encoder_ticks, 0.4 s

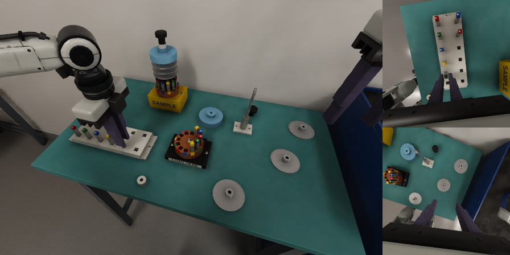R joints 113 57 -87 108 109 -107 54, 404 -269 228, 0 0 -100, 0 -100 0, 60. L joints 98 50 -100 107 94 -85 -44, 443 228 60, 0 0 -100, 98 -19 0, 15. Torso joints 346. Base. Head 5 49. Camera 148 6 462, 66 5 -75, 8 -100 0
3335,2691,1053,3273,3293,832,2665,60,3162,2618,908,3271,3113,1084,1544,15,346,0,0,2048,2101,2601

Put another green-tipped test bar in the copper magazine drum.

3335,2691,1053,3273,3293,832,2665,60,3169,2618,914,3271,3121,1074,1543,0,346,0,0,2048,2101,2601
